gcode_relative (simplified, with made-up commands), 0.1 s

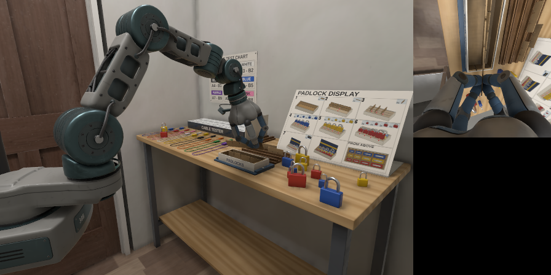R 704 147 926, 38 2 -92, 88 -31 36, 2, tips 0 -10 156, 12 0 156, 0 11 156, -11 0 156. Base. Camera 338 -570 1146, 25 94 -24, 96 -27 -4

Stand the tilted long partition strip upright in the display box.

G91 G1 X0.0 Y3.2 Z-2.7 A-0.9 B3.2 C-0.5 S0.0
